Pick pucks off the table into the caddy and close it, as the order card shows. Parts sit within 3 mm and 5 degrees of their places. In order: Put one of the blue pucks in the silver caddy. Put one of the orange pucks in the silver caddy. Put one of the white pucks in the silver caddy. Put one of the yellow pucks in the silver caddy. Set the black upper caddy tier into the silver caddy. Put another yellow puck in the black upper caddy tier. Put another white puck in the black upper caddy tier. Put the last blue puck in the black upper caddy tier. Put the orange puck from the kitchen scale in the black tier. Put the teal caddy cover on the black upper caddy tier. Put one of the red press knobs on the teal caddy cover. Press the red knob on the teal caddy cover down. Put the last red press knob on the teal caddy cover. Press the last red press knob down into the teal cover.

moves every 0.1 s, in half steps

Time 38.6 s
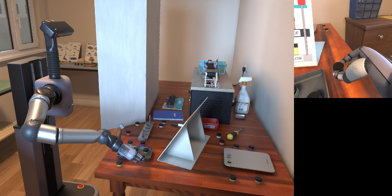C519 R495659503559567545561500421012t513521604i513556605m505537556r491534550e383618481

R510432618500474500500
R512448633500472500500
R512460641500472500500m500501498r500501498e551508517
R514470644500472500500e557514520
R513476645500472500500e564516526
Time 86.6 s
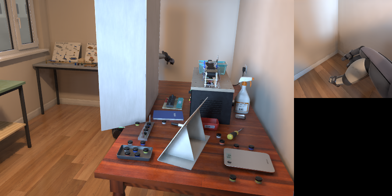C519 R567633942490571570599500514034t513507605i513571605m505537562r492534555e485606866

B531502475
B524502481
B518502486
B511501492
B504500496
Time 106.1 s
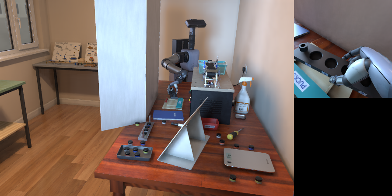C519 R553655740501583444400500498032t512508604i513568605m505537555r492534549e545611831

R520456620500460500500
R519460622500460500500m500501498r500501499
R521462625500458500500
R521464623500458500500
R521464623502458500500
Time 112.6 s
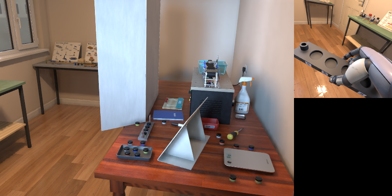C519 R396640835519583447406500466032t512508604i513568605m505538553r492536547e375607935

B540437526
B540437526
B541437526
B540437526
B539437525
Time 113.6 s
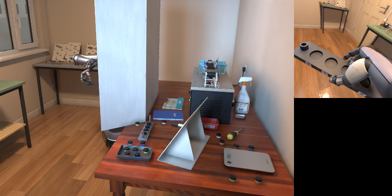C519 R368640766528583451413500450032t512508604i513568605m505538553r492536547e329607860

B528455518
B525459516
B522464514
B519470513
B515475511
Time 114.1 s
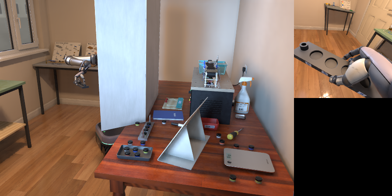C519 R362640745530583453416500445032t512508604i513568605m505538553r492536547e317607835

B512481508
B508486505
B505492503
hold
B502497501
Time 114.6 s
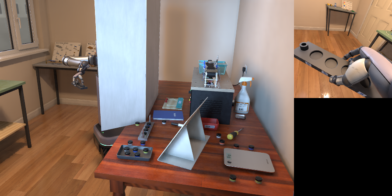C519 R361640739531583453417500444032t512508604i513568605m505538553r492536547e314607827

B505493503
B509487505
B513482507
B516477508
B518473510
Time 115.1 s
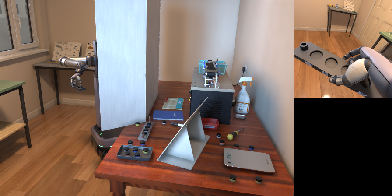C519 R359640729532583454418500442032t512508604i513568605m505538553r492536547e310607817

B521470512
B524466514
B527462515
B529458516
B532455518
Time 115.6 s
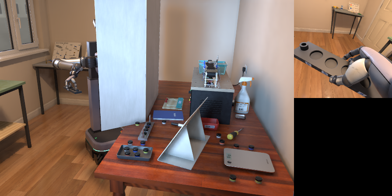C519 R355640706535583456421500438032t512508604i513568605m505538553r492536547e303607793

B534452519
B537449520
B538446521
B540444522
B541442523
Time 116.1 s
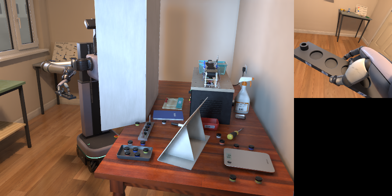C519 R352640671538583459426500432032t512508604i513568605m505538553r492536547e293607755

B543440524
B544439524
B544438524
B544438524
B545437525
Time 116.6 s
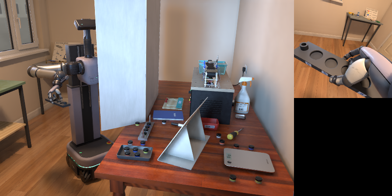C519 R352640632541583462433500426032t512508604i513568605m505538553r492536547e286607710

B545437525
B545438525
B544439524
B543440524
B542441523
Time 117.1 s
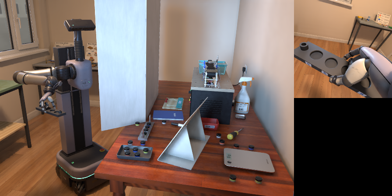C519 R356640592545583466440500420032t512508604i513568605m505538553r492536547e283607664

B541442523
B540444522
B538447521
B536450520
B534452519
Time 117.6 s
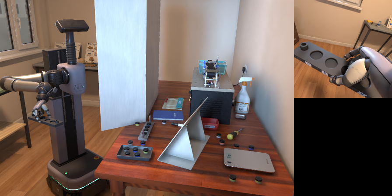C519 R362640558547583470446500416032t512508604i513568605m505538553r492536547e284607623

B532455517
B529459516
B526463515
B523467513
B521470511
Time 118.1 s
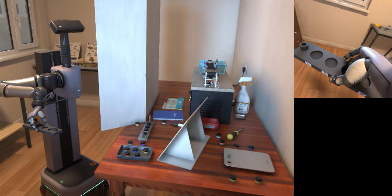C519 R367640534549583472451500413032t512508604i513568605m505538553r492536547e286607594

B518474510
B514479509
B511484507
B508488504
B505493502
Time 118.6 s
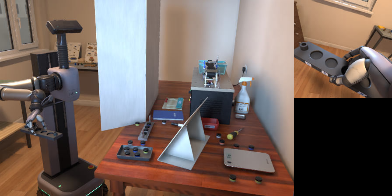C519 R370640523549583473453500412032t512508604i513568605m505538553r492536547e288607579

B502496502
B502495506
B505487513
B509478523
B513468532
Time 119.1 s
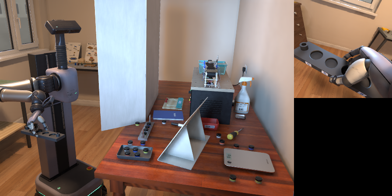C519 R375640517551583476457500410032t512508604i513568605m505538553r492536547e289607571

B516461541
B519454549
B522448555
B524442560
B526438565
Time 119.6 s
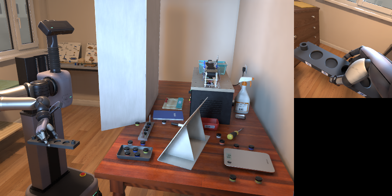C519 R398640496554583486475500403032t512508604i513568605m505538553r492536547e302607535

B528436568
B529434570
B529434570
B529435569
B528437566
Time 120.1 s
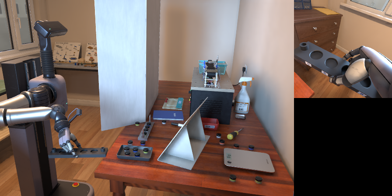C519 R433640476556583500500500400032t512508604i513568605m505538553r492536547e330607489

B526441563
B523446558
B520451552
B517457545
B514465537
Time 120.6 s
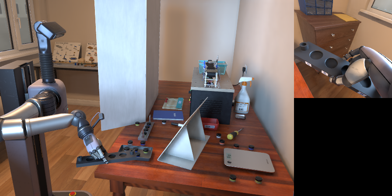C519 R462640466555583511520500402032t512508604i513568605m505538553r492536547e361607459

B511473528
B507482519
B504491509
hold
hold
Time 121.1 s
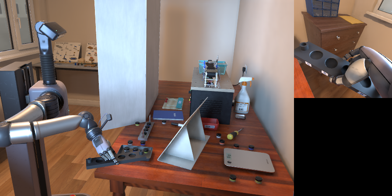C519 R470640465554583513524500403032t512508604i513568605m505538553r492536547e371607451

hold
hold
hold
hold
R507498529500494500500
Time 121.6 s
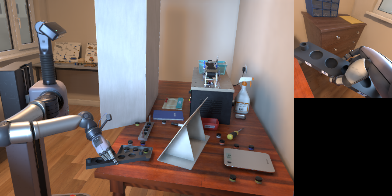C519 R469640465554583513524500403032t512508604i513568605m505538553r492536547e371607451

R515498557500486500500
R523500590500478500500
R528502610500472502500
R532504621500470502500
R532504627500468502500
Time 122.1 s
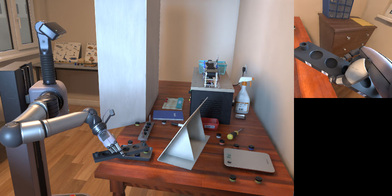C519 R474641483551583521539500408032t512508604i513568605m505538553r492536547e380607450

R532504629500466502500
R532504629500466500500
R532506629498466500500
R532506627500468500500
R534506630500468500500
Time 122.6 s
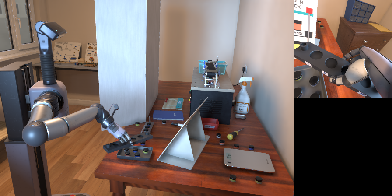C519 R480642508545584531558500418032t512508604i513568605m505538553r492536547e400606452

R534504630500468502500t504531493
R532504629500466502500e608502545
R532506629500466502500e604504553
R532506629500466500500e599506557
R532506629500468500500e593504564
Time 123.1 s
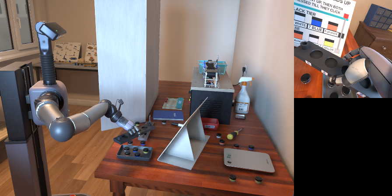C519 R487644533536584540574500433032t514508605i513568605m505538553r492536547e421606461

R532504629500468500500e588506569
R532504629500468500500
R532504629500466500500
R532504629500466500500t501530493
R532506629500466500500
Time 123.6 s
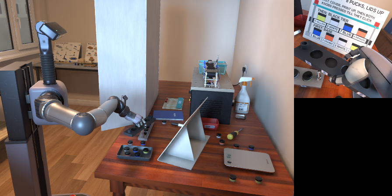C519 R493645558526585547587500451032t513508604i513568605m505538553r492536547e438607475

R532506629500468500500e561502587
R532506629500468500500e556508592
R532504629500468500500e549510593
R532504627500468500500
R530508621500470500500
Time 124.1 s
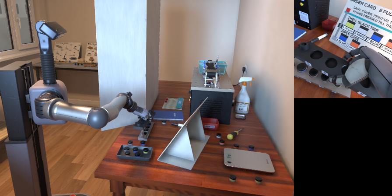C519 R499647582515585551596501470032t513508604i513568605m505538553r492536547e448608492

R523518592500476500500
R514526561500484500500
R507522531
hold
R499504504500498498500
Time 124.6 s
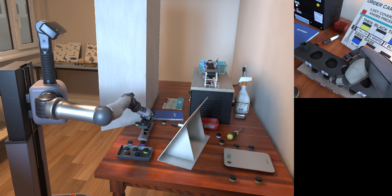C519 R501651593510585552598501479032t513508604i513568605m505538553r492536547e452609502

hold
hold
hold
hold
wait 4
R496500501
